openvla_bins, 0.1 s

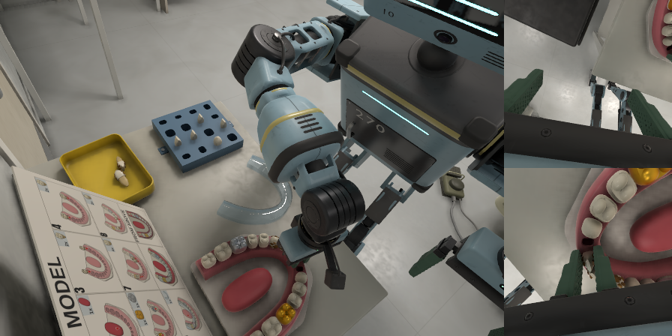R 95 183 613, -11 60 79, -90 27 -33, 16. L 289 188 431, -12 60 79, -67 -63 38, 110. Base. Camera 644, 12 -60 -79

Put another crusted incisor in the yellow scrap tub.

128 126 126 128 128 128 0 128 128 128 128 128 128 255 128 128 128
